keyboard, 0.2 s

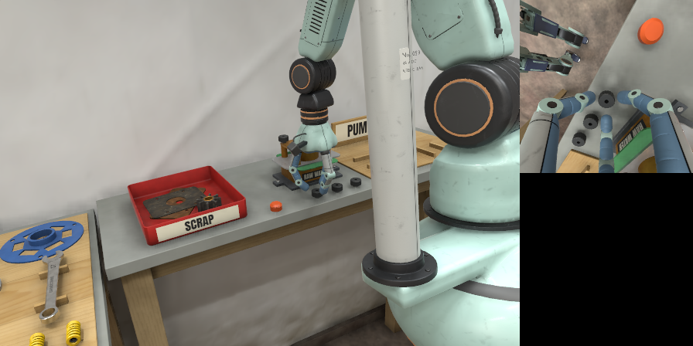R 99 381 827, 0 100 -1, -40 1 92, 36, tips 0 -26 147, 23 13 147, -23 13 147. Base. Camera 408, -3 38 92, 100 9 0

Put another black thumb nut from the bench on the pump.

> f10
